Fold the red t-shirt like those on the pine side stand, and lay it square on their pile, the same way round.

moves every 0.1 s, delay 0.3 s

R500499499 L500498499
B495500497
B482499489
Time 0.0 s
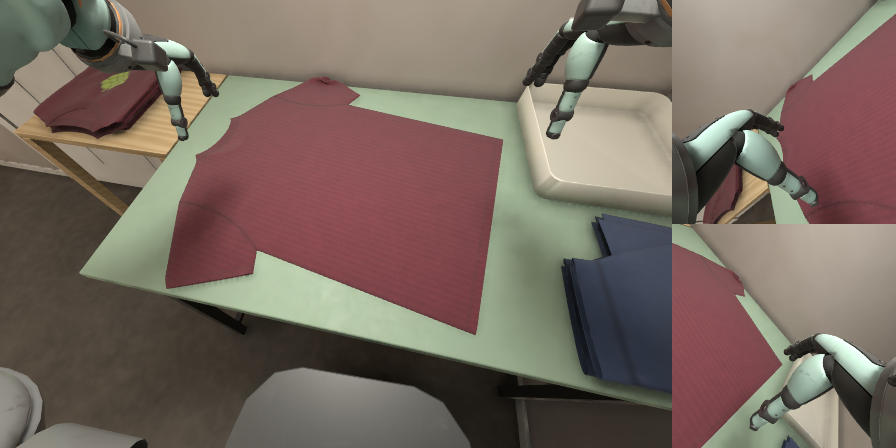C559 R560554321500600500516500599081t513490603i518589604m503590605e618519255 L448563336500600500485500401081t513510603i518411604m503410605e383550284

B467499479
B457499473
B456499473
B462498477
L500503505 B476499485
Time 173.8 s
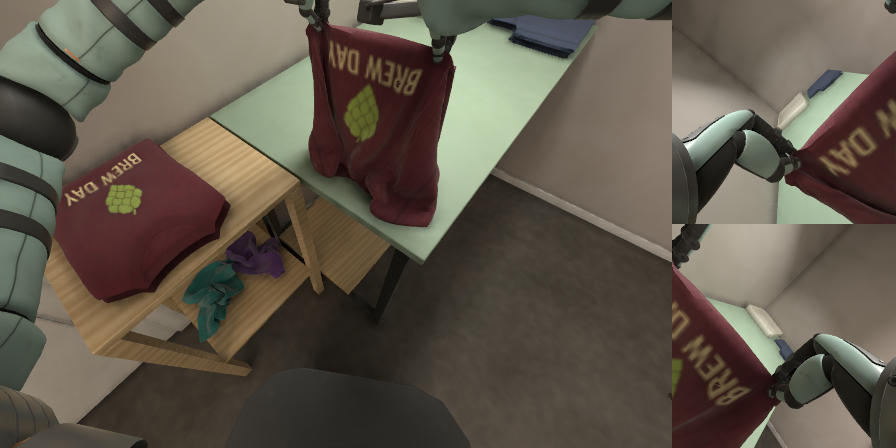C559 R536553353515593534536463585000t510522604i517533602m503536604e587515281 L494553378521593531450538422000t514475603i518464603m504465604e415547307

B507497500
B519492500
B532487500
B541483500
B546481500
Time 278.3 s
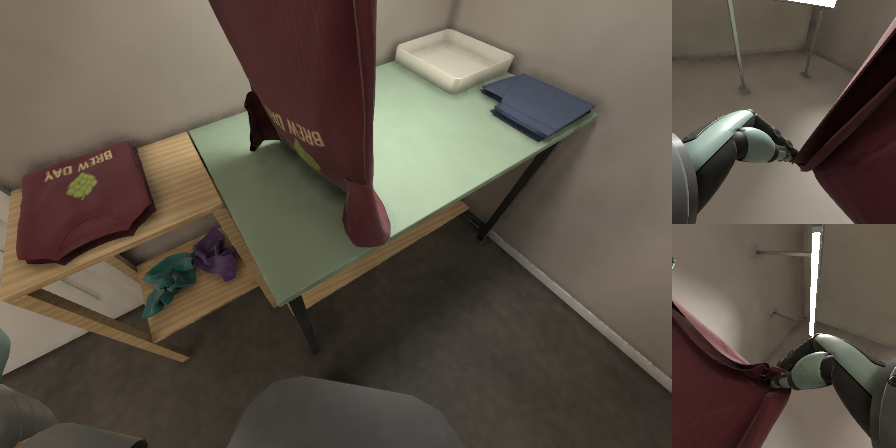C555 R502494332522546586511411545000t511534606i519544606m506547607e564492273 L435493407520534592493594467000t510461605i518464603m503458607e399538301

R501480498e499486500 L501480499e506479499
R501481498e499487501 L501480499e506479499
R502481499e500486501 L502480498e506480499
R502478499e500485501 L501478498e506478498
R501477499e499485501 L501478499e506476498
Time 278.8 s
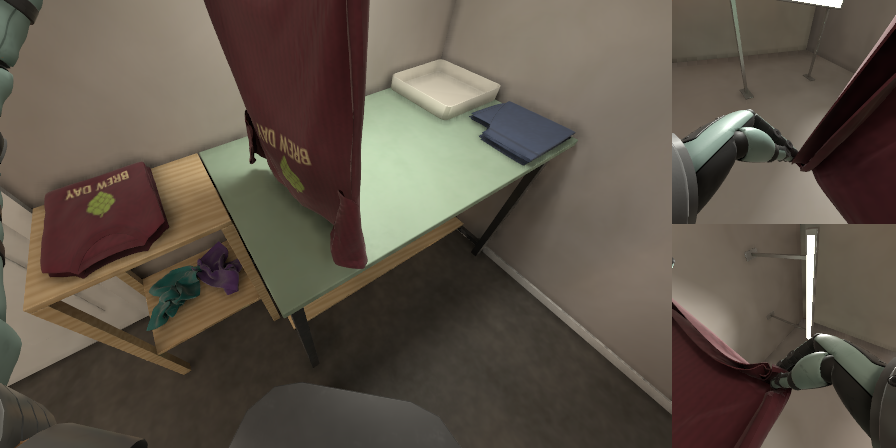C552 R503495339522546586511411545000t511534606i519544606m506547607e565496278 L436495413520534592493594467000t510461605i518464603m503458607e403539306

R502479499e499486502 L502479499e506477499
R502478499e500487502 L502478498e506477499
R501479499e499488503 L502479499e506478499
R501480499e499489504 L501480499e506478499
R502480499500500501500e499489504 L501480498e505478499
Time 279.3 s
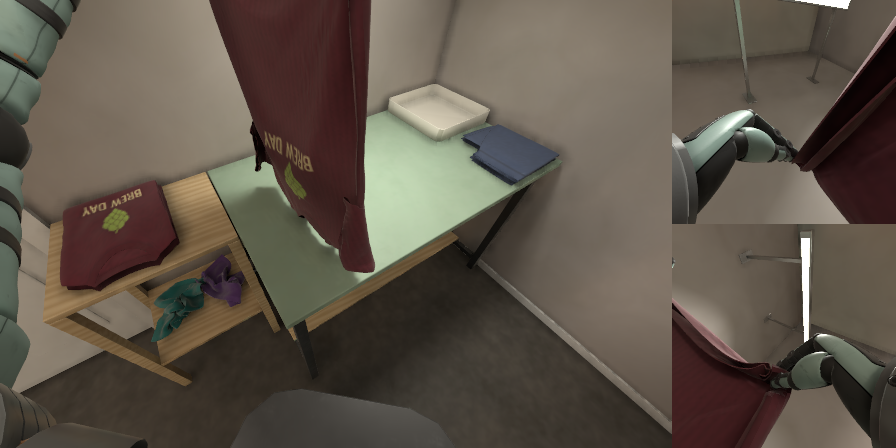C550 R504497344522546586511411545000t511534606i519544606m506547607e566500284 L437497419520534592493594467000t510461605i518464603m503458607e407540310

R502481498e500490505 L502481498e505479499
R501480498500500500500e499492506 L502481499e505479500
R501482499e499495508 L502482499e505481500
R502487499e499500510 L501486498e503486500
R502491499e498507511 L502491498e503492501
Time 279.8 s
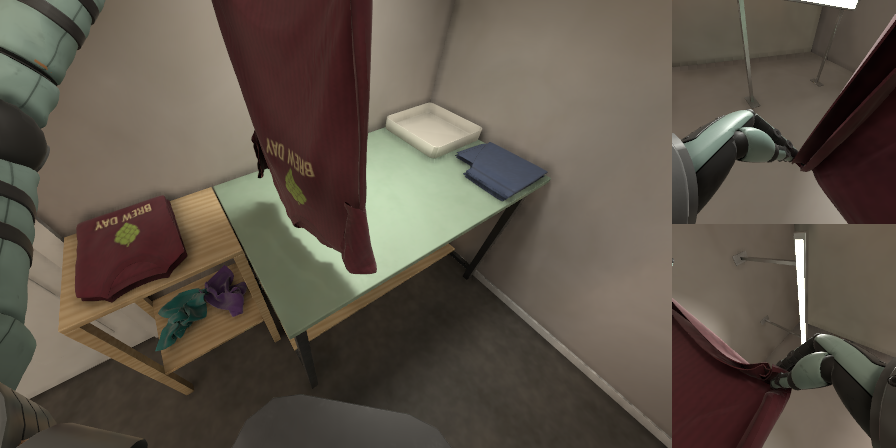C548 R504499348522546586512411545000t511534606i519544606m506547607e567506289 L438499423520534592493594467000t510461605i518464603m503458607e410540313

Re497513509 Le502498502
hold
L501497498500500500500
hold
hold
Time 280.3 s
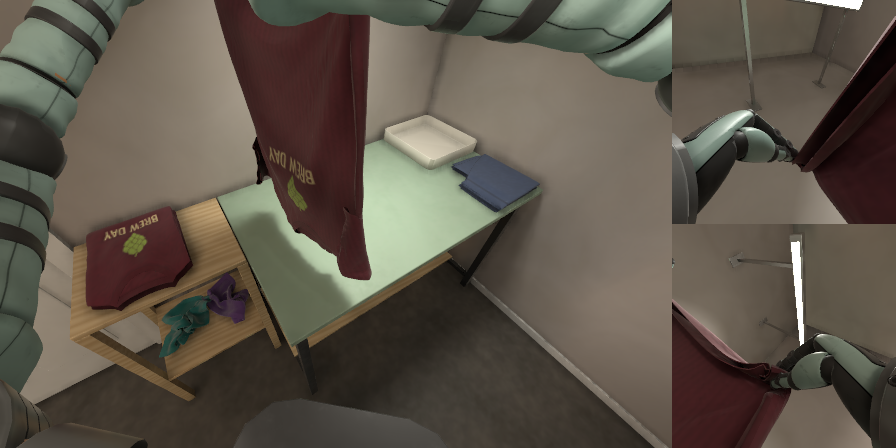C547 R505502351521547586511412546000t511534606i519544606m506547607e566516296 L438502425520534592493594467000t510461605i518464603m503458607e411543315

hold
hold
L502498497
hold
hold
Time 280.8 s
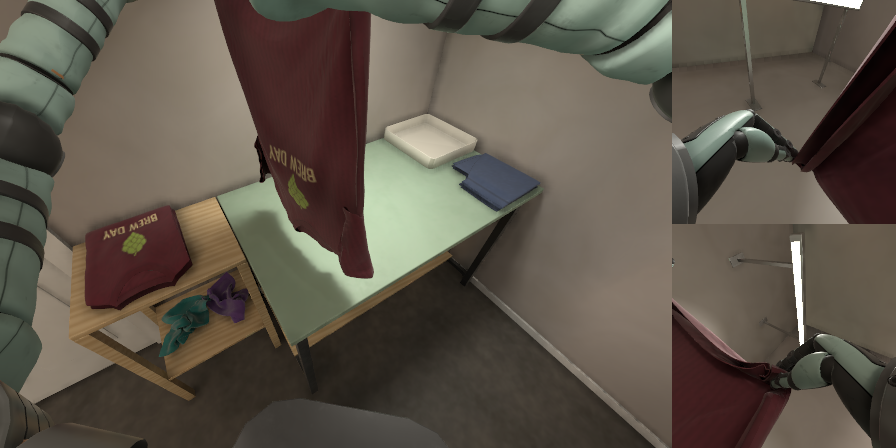C547 R505501350522547586511412545000t511534606i519544606m506547607e566516295 L438501425520534592493594467000t510461605i518464603m503458607e411542314

hold
hold
hold
hold
hold
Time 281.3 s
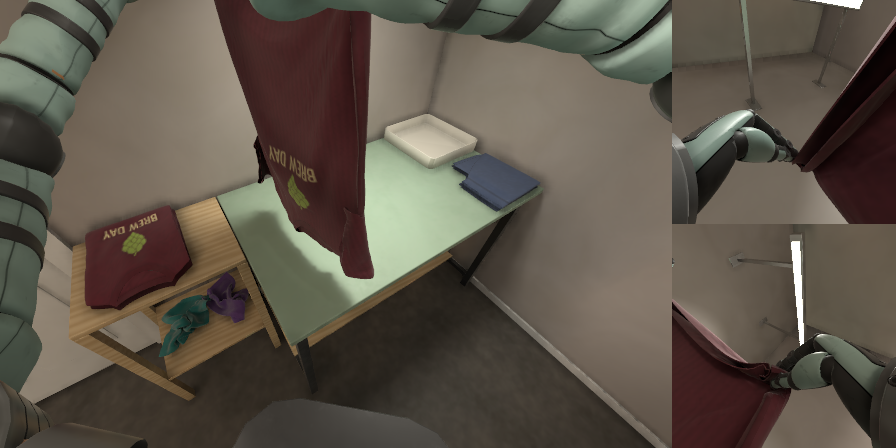C547 R505501350522547586511412545000t511534606i519544606m506547607e566516295 L438501425520534592493594467000t510461605i518464603m503458607e411542314

hold
hold
hold
hold
hold
hold
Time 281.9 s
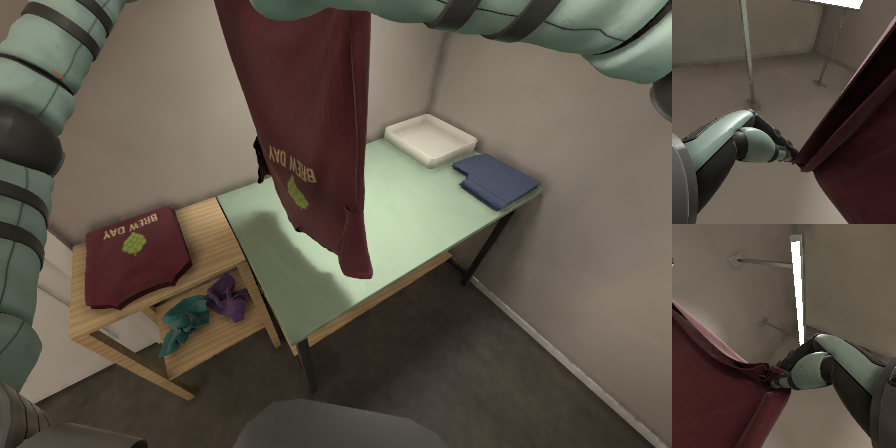C547 R505501350522547586511412545000t511534606i519544606m506547607e566516295 L438501425520534592493594467000t510461605i518464603m503458607e411542314

R500498496497498501500 L500498496498498501500
R499498495495495502500 L498498494496496501500
R498498493495493503500 L498498493496495501500
R498498492494493503500 L497498493495494502500
R497498492493492503500 L495497492494493502500
R496498492492491503500 L495497491494493501500
R495498491491491503500 L495497492493492501500
